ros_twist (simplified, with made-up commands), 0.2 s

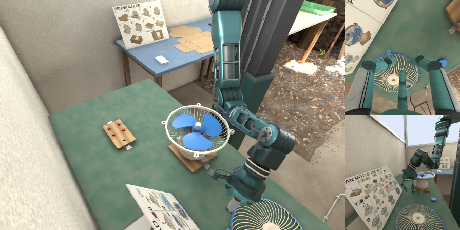R 235 457 896, 0 -1 -100, -89 -45 0, 33, tips 0 -25 152, 22 13 153, -22 12 153. Base. Camera 531 593 1479, -31 -65 -69, -92 39 5

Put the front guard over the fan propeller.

twist: {linear: {x: -0.161, y: 0.191, z: -0.094}, angular: {x: 0.00, y: 0.01, z: 0.49}}
gripper: {position: 0.033}
thumb: {thumb_x: 0.000, thumb_y: 0.000, thumb_z: 0.000}
index: {index_x: 0.000, index_y: 0.000, index_z: 0.000}
middle: {middle_x: 0.000, middle_y: 0.000, middle_z: 0.000}
cmd_vel: {linear: {x: 0.000, y: 0.000}, angular: {z: 0.00}}
